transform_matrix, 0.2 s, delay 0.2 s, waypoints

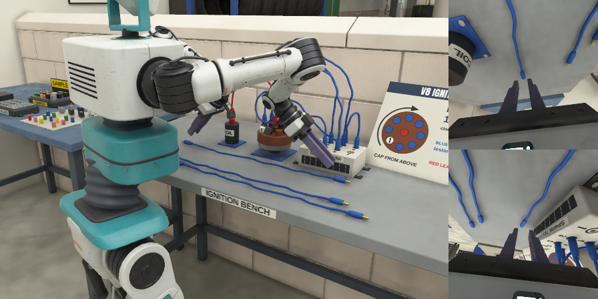R 565 -277 64, 32 -63 -70, 89 46 0, 30. L 431 253 64, -14 63 -76, -98 -22 0, 25. Base. Camera -406 -948 521, 60 73 -34, 77 -64 -1
right matrix: -0.325 0.888 0.324 0.565 0.624 0.459 -0.632 -0.277 -0.710 -0.003 -0.704 0.064; gripper: 0.030
left matrix: 0.168 -0.975 -0.143 0.431 -0.746 -0.220 0.629 0.253 -0.645 0.001 -0.764 0.064; gripper: 0.025
base: 0.000 0.000 0.000

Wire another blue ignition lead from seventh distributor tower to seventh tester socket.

right matrix: -0.322 0.889 0.326 0.565 0.628 0.459 -0.629 -0.277 -0.709 0.002 -0.706 0.060
left matrix: 0.169 -0.975 -0.143 0.431 -0.746 -0.221 0.628 0.252 -0.644 0.001 -0.765 0.066
